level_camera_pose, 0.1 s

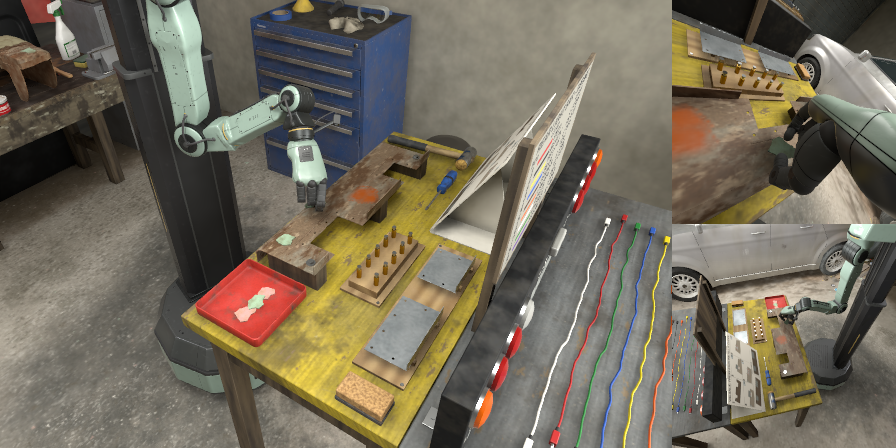R -61 740 994, 0 100 0, 19 0 -98, 14, tips 23 32 129, 23 78 131, 8 52 80, -14 49 71. Base. Camera 1628, -1 63 78, 100 1 0
R485685499500600500519500402014t500500500i500500500m500500500r500500500 B500500500

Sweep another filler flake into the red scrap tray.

R485684499499600500519500402000t500504498i501494498m500500497r500500498
